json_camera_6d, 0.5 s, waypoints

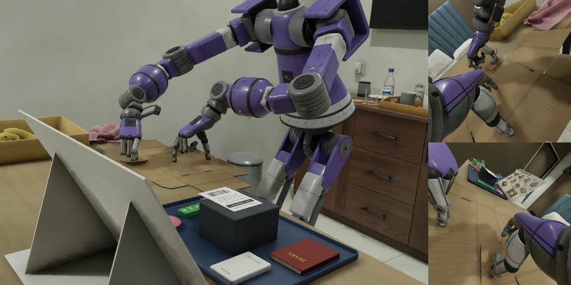R -241 62 1356, -2 100 7, 10 8 -99, 26, tips 17 19 106, 16 75 108, 6 44 74, -10 40 66. L -70 47 1408, 2 96 26, 96 -9 26, 62, tips 15 5 124, 15 -101 123, 6 -44 74, -10 -40 66. Base. Camera 417, 4 -97 -25
{"right": {"position": [-0.241, 0.062, 1.356], "rotation": [0.994, 0.014, 0.106, 0.104, 0.077, -0.992], "gripper": 0.026, "thumb": [0.017, 0.019, 0.106], "index": [0.016, 0.075, 0.108], "middle": [0.006, 0.044, 0.074], "ring": [-0.010, 0.040, 0.066]}, "left": {"position": [-0.070, 0.047, 1.408], "rotation": [-0.271, -0.248, 0.930, 0.962, -0.086, 0.258], "gripper": 0.062, "thumb": [0.015, 0.005, 0.124], "index": [0.015, -0.101, 0.123], "middle": [0.006, -0.044, 0.074], "ring": [-0.010, -0.040, 0.066]}, "base": [0.000, 0.000, 0.000]}

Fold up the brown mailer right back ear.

{"right": {"position": [-0.245, 0.039, 1.358], "rotation": [0.991, 0.008, 0.131, 0.130, 0.078, -0.988], "gripper": 0.027, "thumb": [0.016, 0.018, 0.107], "index": [0.016, 0.075, 0.107], "middle": [0.007, 0.044, 0.074], "ring": [-0.010, 0.040, 0.067]}, "left": {"position": [-0.069, 0.053, 1.411], "rotation": [-0.267, -0.247, 0.931, 0.963, -0.111, 0.247], "gripper": 0.063, "thumb": [0.014, 0.006, 0.124], "index": [0.017, -0.100, 0.125], "middle": [0.006, -0.043, 0.074], "ring": [-0.010, -0.040, 0.067]}, "base": [0.000, 0.000, 0.000]}
